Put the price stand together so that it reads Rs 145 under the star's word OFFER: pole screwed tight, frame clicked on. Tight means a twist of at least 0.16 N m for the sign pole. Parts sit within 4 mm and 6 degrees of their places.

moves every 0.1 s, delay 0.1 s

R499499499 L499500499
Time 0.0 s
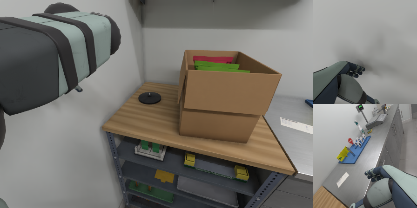C532 R626555277492524597592538498081t513490603i518589604m503590605r489590602e549511242 L428543337493593535598500519081t513510603i518411604m503411605r489410602e463512261 E512532

R499498499 L499498499
R499494499e500495501 L499495499e500495501
R499489499e501489501 L499490499e500489501
R499485499e501484501 L499485499e499484501
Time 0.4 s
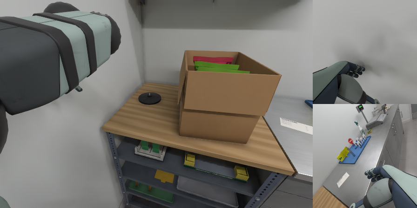C532 R626555277492524597592538498081t513490603i518589604m503590605r489590602e549511242 L428543337493593535598500519081t513510603i518411604m503411605r489410602e463512261 E512532

R499481499e500481501 L499480499e500481501
R499476499e499479500 L499476499e502480502
R499472499e497479500 L499473499e504481503
R499475499e499479500 L499476499e503481502
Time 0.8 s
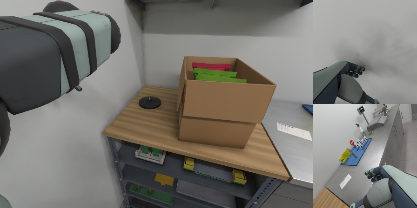C532 R626554277492524597592538498081t513490603i518589604m503590605r489590602e549511242 L428542337493593535598500519081t513510603i518411604m503411605r489410602e464513262 E512532

R499478499e500480501 L499479499e501480501
R500479499e501480501 L499479499e500480501
R500479499e500479500 L499478499e500480501
R499478499e500479500 L499478499e500480501
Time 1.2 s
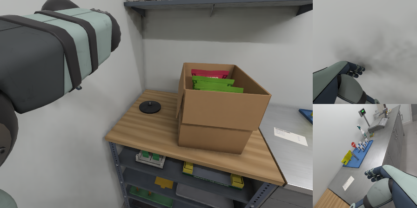C532 R626554277492524597592538498081t513490603i518589604m503590605r489590602e549511242 L428542337493593535598500519081t513510603i518411604m503411605r489410602e464513262 E512532

R499479499e500479501 L500480498e500479500
R499479499e500479501 L499480499e500479500
R499478499e500479501 L499478499e500479501
R499478499e500479501 L499479499e499479501
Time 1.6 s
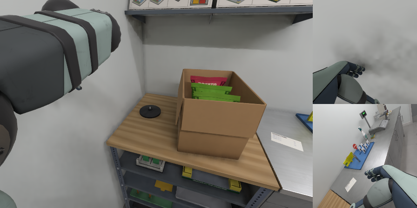C532 R626554277492524597592538498081t513490603i518589604m503590605r489590602e548511242 L428542337493593535598500519081t513510603i518411604m503411605r489410602e464513262 E512532

R499479499e500479501 L499479499e500479501
R499479499e500479501 L499479499e500480501
R499478498e500479501 L499478499e500480501
R499478498e500479501 L499479499e500479501
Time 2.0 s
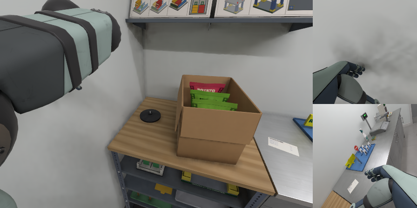C532 R626554277492524597592538498081t513490603i518589604m503590605r489590602e548512242 L428542337493593535598500519081t513510603i518411604m503411605r489410602e464514262 E512532

R499478499e500479501 L499479498e500479501
R499478499e500479501 L499478498e500479501
R499479499e500479501 L499479499e500479501
R499478499e500479501 L499479499e500479501
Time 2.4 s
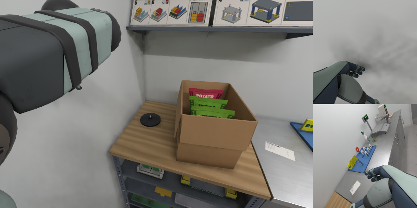C532 R626554277492524597592538498081t513490603i518589604m503590605r489590602e548511242 L428542337493593535598500519081t513510603i518411604m503411605r489410602e464513262 E512532

R499478499e500479501 L499479499e500479501
R499480499e501479501 L499481499e499479500
R499485499e503480502 L499485499e496478499
R499490499e503486502 L499490498e497484499
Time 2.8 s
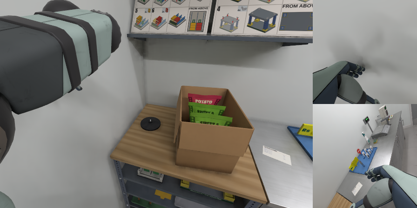C532 R626555277492524597592538498081t513490603i518589604m503590605r489590602e549511242 L428543337493593535598500519081t513510603i518411604m503411605r489410602e463512262 E512532

L499495498e499493500
Le501500501
hold
hold
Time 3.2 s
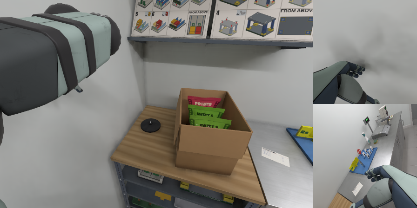C532 R626556277492524597592538498081t513490603i518589604m503590605r489590602e549511242 L428544337493593535598500519081t513510603i518411604m503411605r489410602e463512261 E512532

hold
hold
E488500
E462501
E428502
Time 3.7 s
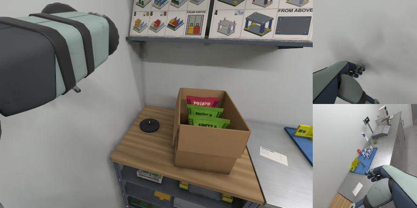C532 R624556284487524596592538503081t513490603i518589604m503590605r489590602e549511245 L423543333491593535597500524081t513510603i518411604m503411605r489410602e461512259 E510532

L499500499 E396502
E373503
E361503
E362503
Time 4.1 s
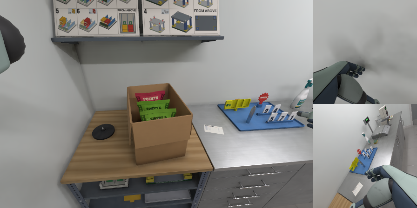C532 R582555338443524579580538546081t513490603i518589604m503590605r489590602e535511268 L382543286476593527574500567081t513510603i518411604m503411605r489410602e451512239 E481532

E378502
E406502
E442501
hold
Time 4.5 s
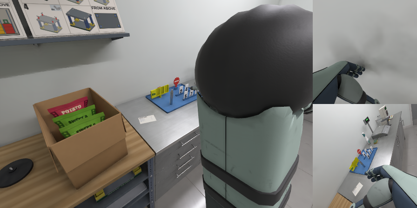C533 R526555364414524546552538577081t513490603i518589604m503590605r489590602e514511281 L369543230466593513537500593081t513510603i518411604m503411605r489410602e451512218 E455533

hold
hold
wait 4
R501500499500500499500
R501505502499499497500
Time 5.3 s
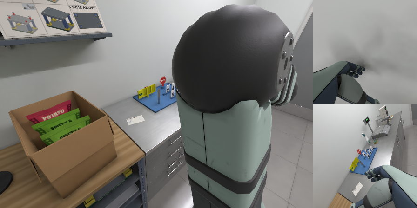C533 R521555365413524542549538579081t513490603i518589604m503590605r489590602e512511281 L369543225466593512534500594081t513510603i518411604m503411605r489410602e451512216 E453533

R501511506498497494500e505500507
R502518510497496491500e508500509
R503524514496495488500e510501513
R502530517495493485500e511501517
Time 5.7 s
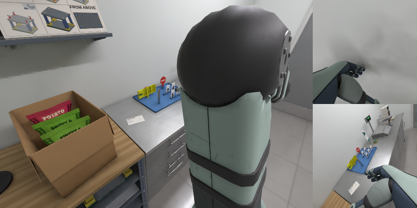C533 R521562369414535537549536579081t513490603i518589604m503590605r489590602e515511286 L369543225466593512534500594081t513510603i518411604m503411605r489410602e451512216 E453533

R500533519495490483500e513502520
R499536521496488481500e515504522
R497538523496487480500e516506523
R493538525497485480500e518507525
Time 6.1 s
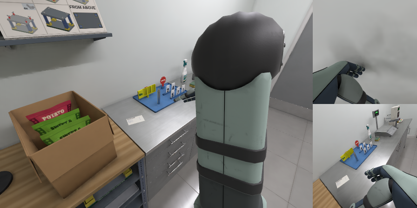C533 R521575377420556524546530584081t513490603i518589604m503590605r489590602e520512292 L369543225466593512534500594081t513510603i518411604m503411605r489410602e451512216 E453533

R490536526499483480500e519509526
R487532527500483481500e520511527
R482528527501482483500e521513527
R478523526502482485500e522515527
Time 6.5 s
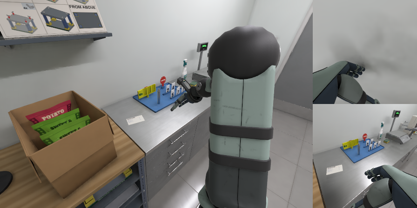C533 R517594389439579502529519594081t513490603i518589604m503590605r489590602e532517306 L369543225466593512534500594081t513510603i518411604m503411605r489410602e451512216 E453533

R475518524503482487500e523518525
R474511521504482490500e523520524
R473505518504483493500e522521523
R475500514504484495500e521522521
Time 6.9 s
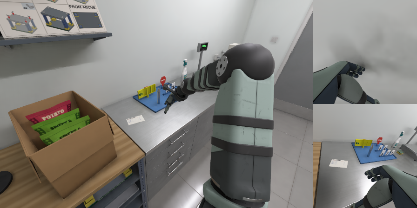C533 R506601400455589492505512599081t513490603i518589604m503590605r489590602e542526317 L369543225466593512534500594081t513510603i518411604m503411605r489410602e451512215 E453533

R478495511504484497500e521524519
R481491509504485500500e521525518
R487488507503487502500e519525516
R492486505502489503500e517524514
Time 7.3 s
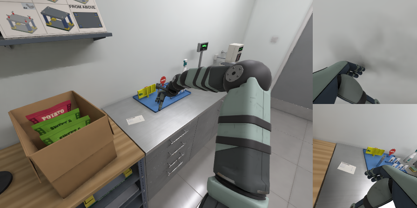C533 R498599405460591487483507598081t513490603i518589604m503590605r489590602e551536324 L369543225466593512534500594081t513510603i518411604m503411605r489410602e452512215 E453533

R497485504502491504500e515523512
R501486502502492505500e514522510
R503487500501493505500e512520508
R505488499501494505500e510518507
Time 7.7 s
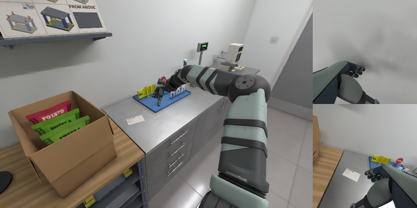C533 R497594407457589483470503595081t513490603i518589604m503590605r489590602e558545328 L369543225466593512534500594081t513510603i518411604m503411605r489410602e451512215 E453533

R506490499500496505500e508515505
R506492499500497504500e505512504
R505494498500497503500e503509503
R503496497500498502500
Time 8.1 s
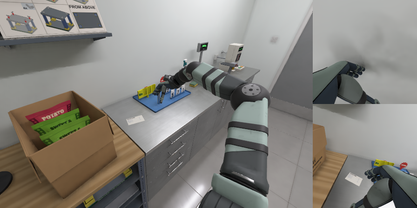C533 R499590408452586481464501593081t513490603i518589604m503590605r489590602e561550329 L369543225466593512534500594081t513510603i518411604m503411605r489410602e451512215 E453533

hold
R500498498
hold
hold
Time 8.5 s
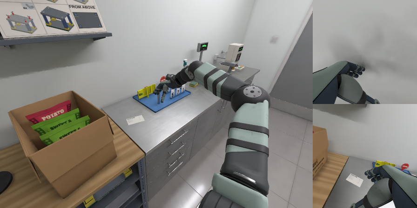C533 R499589407451585480463500593081t513490603i518589604m503590605r489590602e561551329 L369543225466593512534500594081t513510603i518411604m503411605r489410602e451512215 E453533

hold
R501499498
hold
B502496501
B506488502
B510479504
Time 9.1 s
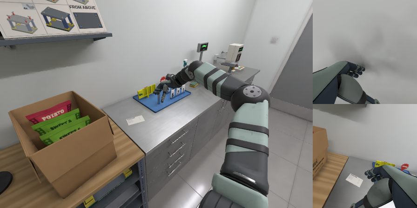C533 R500589408451585480463500593081t513490603i518589604m503590605r489590602e562551331 L369543225466593512534500594081t513510603i518411604m503411605r489410602e452512217 E453533

B514472505
L502499505 B518465506
R502501502500500501500 B522458507
R501500500 B524453508
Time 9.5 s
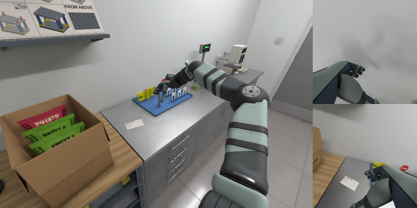C533 R500589408451585480463500593081t513490603i518589604m503590605r489590602e561551330 L369543225466593512534500594081t513510603i518411604m503411605r489410602e451512217 E453533

B526449509
B528446510
B529443510
B529443510
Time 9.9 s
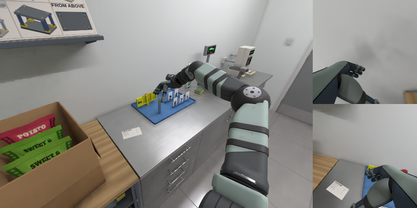C533 R500589408451585480463500593081t513490603i518589604m503590605r489590602e562551330 L369543225466593512534500594081t513510603i518411604m503411605r489410602e451512216 E453533

B529444510
B528446510
B526449509
B523454508
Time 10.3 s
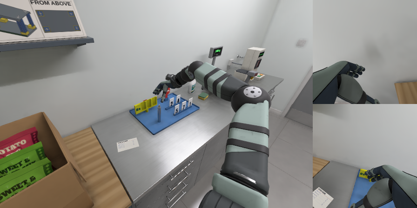C533 R499590407451585480463500593081t513490603i518589604m503590605r489590602e562551328 L369543224466593512534501594081t513510603i518411604m503411605r489410602e451512214 E453533

B521459507
B517466506
B514473505
B510480504
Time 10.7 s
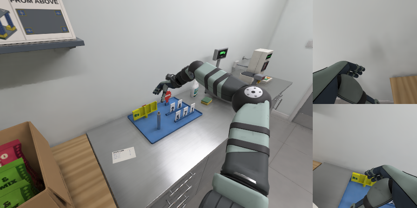C533 R499590407451585480463500593081t513490603i518589604m503590605r489590602e561551326 L369543224466593512534501594081t513510603i518411604m503411605r489410602e450512212 E453533

B506489502
hold
hold
hold
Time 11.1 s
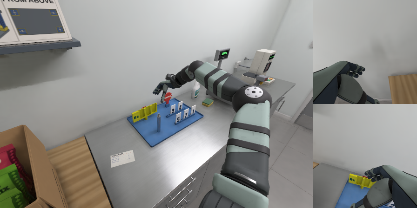C533 R499589407451585480463500593081t513490603i518589604m503590605r489590602e562551328 L369543224466593512534500594081t513510603i518411604m503411605r489410602e451512214 E453533

hold
hold
hold
hold
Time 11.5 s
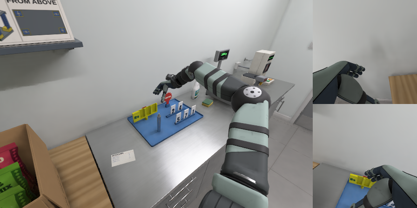C533 R500590408451585480463500593081t513490603i518589604m503590605r489590602e562551329 L369543225466593512534500594081t513510603i518411604m503411605r489410602e451512216 E453533

hold
hold
hold
R500507502501500497500t500502501i500498501m500497500r500497500 L499501487501497498500
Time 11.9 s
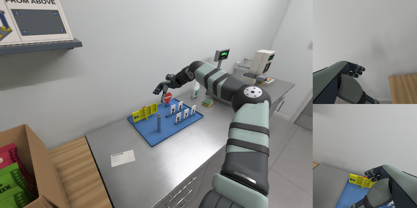C533 R499589407451585480463500593081t513490603i518589604m503590605r489590602e562551329 L369543224466593512534500594081t513510603i518411604m503411605r489410602e451512216 E453533

R501516507503500494500t500506501i500494501m500494500r500494500 L497501477501494496500e498502506
R500523510505500489500t500509501i500491501m500491500r500491500 L496502469501491494500e499503508
R499527511506500485500t500510500i500490500m500490500r500490500 L498501464502490494500e496503507
R499528511507499484500t500511500i500490500m500489500r500490500 L500500460503489494500e495502504
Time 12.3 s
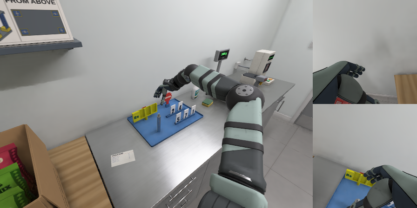C533 R500599412464592486463500593069t513499605i518579605m503580605r490580602e556550331 L368544213472595510522496597081t513510603i518411604m503411605r489410602e450512217 E453533

R500527510507499483500t500504500i500498500m500499500r500494500 L502499457504489494500e493502504
R500527511507500483500t500517500i500491500m500495500r500495500 L506497456504488495500
R501528511507500484500t500503500i500498500m500497500r500499500 L509495457505488495500
R500528510507499486500t500506500i500498500m500497500r500498500 L512494459505488496500
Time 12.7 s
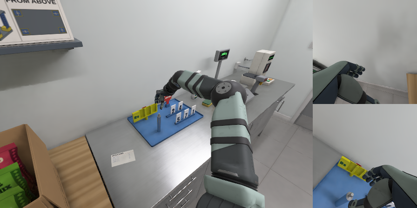C533 R500610417485599494462500593051t513510605i518572606m503575605r490573602e548549334 L370543197477597512506489599081t513510603i518411604m503411605r489410602e448513217 E453533

R500527508506499488500t500495500m500498500 L514492461505488497500
R500523504503500493500 L516491462506488498500
R501516500 L517490465506489499500
R501507498501500500500t500499500 L519489469505490500500
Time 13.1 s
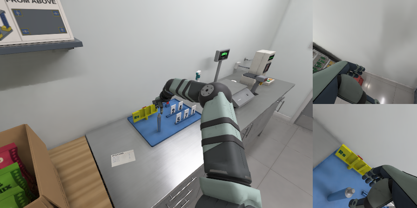C533 R501622421500600500462500592052t513507605i518572606m503572605r490572602e541552337 L377538180478596517486480597081t513510603i518411604m503411605r489410602e445513217 E453533

R501501498 L520488472505490501500
L519488477505491502500
L517489481504492502500
L515490485503494502500
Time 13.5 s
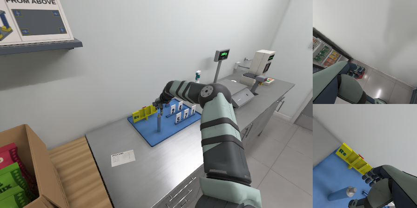C533 R501623421500600500461500592052t513507605i518572606m503572605r490572602e541553338 L385533171473594521474472593081t513510603i518411604m503411605r489410602e444513217 E453533

L513491488502496502500
L508495492501497501500
L503499496
L500500498500500500500
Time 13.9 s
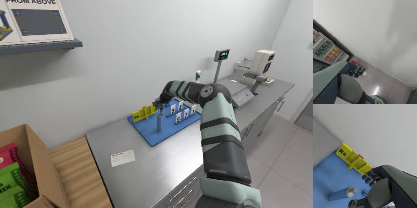C533 R501623421500600500461500592052t513507605i518572606m503572605r490572602e540553338 L389531168470593521470470591081t513510603i518411604m503411605r489410602e444513217 E453533

hold
hold
hold
R500498497 L501501496
R501498496
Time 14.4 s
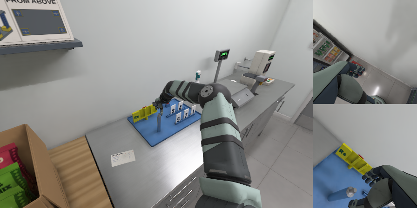C533 R501623421500600500461500592052t513507605i518572606m503572605r490572602e541553337 L389531167470593521471470591081t513510603i518411604m503411605r489410602e444513217 E453533

R501498497 L500500496
hold
hold
hold
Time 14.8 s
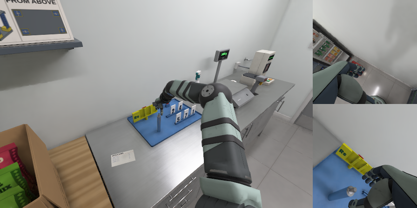C533 R501622421500600500462500592052t513507605i518572606m503572605r490572602e541552337 L389531167470593521471470591081t513510603i518411604m503411605r489410602e444513217 E453533

R499505498t500502500i500498500m500497500r500497500
R499511497t500504500i500496500m500495500r500495500
R499515498m500495500r500495500
R499516498500500499500t500504500i500496500m500495500r500495500
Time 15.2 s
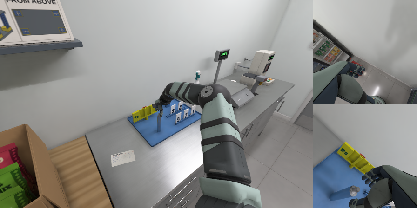C533 R501626421500600500462500592047t513509605i518569606m503568605r490569602e541553338 L389531167470593521471470591081t513510603i518411604m503411605r489410602e444513217 E453533

R500515498t500504500i500495500m500495500r500495500
R500512498500500500500t500504500i500495500m500495500r500495500
R500510499t500504500i500495500m500495500r500495500
R500508498t500504500i500494500m500495500r500495500
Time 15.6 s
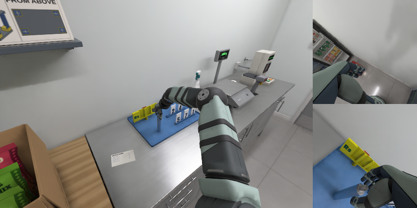C533 R500633421500600500462500592036t513514605i518563606m504562605r490562602e540557339 L389531167470593521471470591081t513510603i518411604m503411605r489410602e444513217 E453533

R500504498t500505500i500494500m500495500r500495500
Rt500505500i500494500m500495500r500495500
Rt500505500i500494500m500495500r500495500
Rt500506500i500494500m500495500r500495500
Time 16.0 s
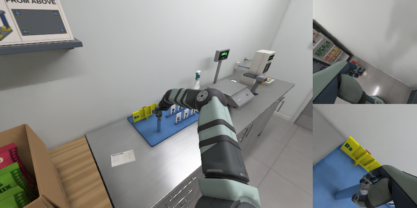C533 R500635421500600500462500592023t513520605i518556606m504556605r490556602e540558340 L389531167470593521471470591081t513510603i518411604m503411605r489410602e444513217 E453533

Rt500506500i500494500m500495500r500495500
Rt500504499i500497499m500499499r500494500
Rt500511496i500494497m500498498
Rt501518494i500491496m500496498
